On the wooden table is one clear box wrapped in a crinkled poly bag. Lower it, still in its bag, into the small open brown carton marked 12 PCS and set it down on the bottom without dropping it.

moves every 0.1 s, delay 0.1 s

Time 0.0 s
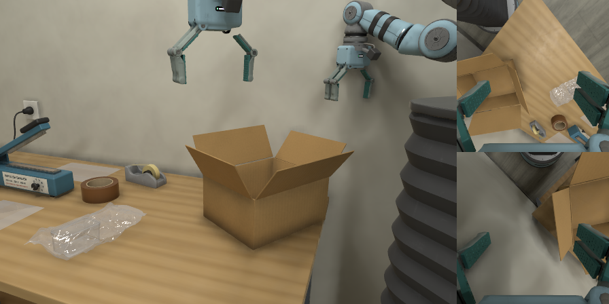C517 R591531494500600500409500459120e625492449 L498512404500600500409500459120e515428352

hold
R496495500501499501500 L496500500503500501500
R490489500502498504500 L489502500507499501500
R484481498502497506500 L482503499510498502500
R479475496503496508500 L476503499512497503500
R477471496504496508500 L473503501514497505500
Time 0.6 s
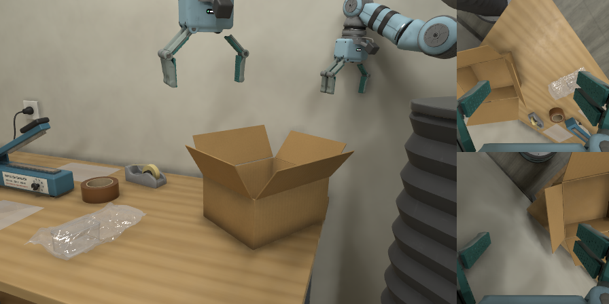C517 R585524494492600503411494455120e623489448 L491513404497599513410503457120e511437342

R477468497504496509500 L472504503515497506500
R479468497504496509500 L472505505514496506500
R480467497505496509500 L472505507514496506500
R481466498505496509500 L471505510514495507500
R483465498505496508500 L470506512514494507500
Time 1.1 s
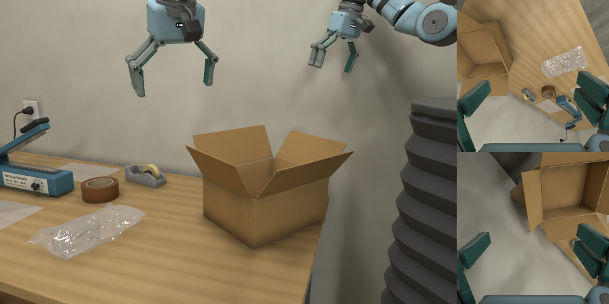C517 R574506492477597510416485448120e620482447 L476516406487591538412507453120e505461328

R485465498506496508500 L467506515513493508500e496566501
R486464498506497508500 L465506520513492509489
R487463498507497507500 L464507525513491509500
R490464499507498507500 L465507528511490508473
R493464500507498507500 L466505530509489508500
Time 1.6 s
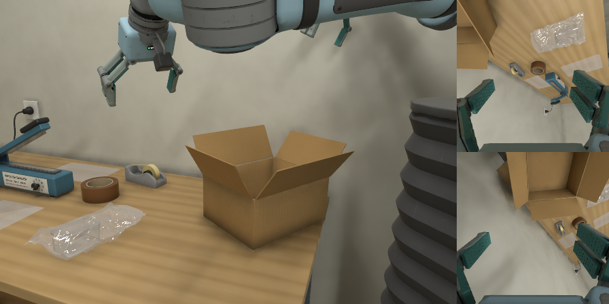C517 R567489491465592519421481442120e619475446 L460519415472580554417508445106e504487332

R495465501507499506500 L466503532508488509478
R497468501506499505500 L467502533507487509500
R498475500505500504500 L469502533505487508475
R499484500504500503500 L470501534504487508500
R500494500 L472500533503487508479
